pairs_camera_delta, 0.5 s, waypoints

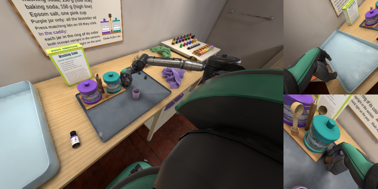R -104 -82 686, -8 68 73, -83 -45 32, 28, tips 15 24 124, 24 67 126, 7 68 125, -9 41 58, -21 40 52. L -538 159 60, -7 68 73, 45 68 -58, 29, tips 15 -17 124, 15 -78 125, 6 -44 74, -10 -40 66, -22 -39 59. Base. Head -42 42. Camera 495, 8 -67 -73

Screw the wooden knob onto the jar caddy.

R: position x=+4 y=-32 z=-36 rotation rx=-0.5 ry=+0.0 rz=+0.0 grip=-15 thumb thumb_x=+2 thumb_y=+16 thumb_z=-4 index index_x=-1 index_y=-10 index_z=-3 middle middle_x=+0 middle_y=-6 middle_z=-2 ring ring_x=-1 ring_y=+1 ring_z=-1 little little_x=+0 little_y=+2 little_z=-2 | L: position x=-1 y=+0 z=+0 rotation rx=+0.0 ry=-0.4 rz=+0.3 grip=-1 thumb thumb_x=+0 thumb_y=+0 thumb_z=+0 index index_x=+0 index_y=+0 index_z=+0 middle middle_x=+0 middle_y=+0 middle_z=+0 ring ring_x=+0 ring_y=+0 ring_z=+0 little little_x=+0 little_y=+0 little_z=+0 | base forward=+0 left=+0 turn_left=+0.0
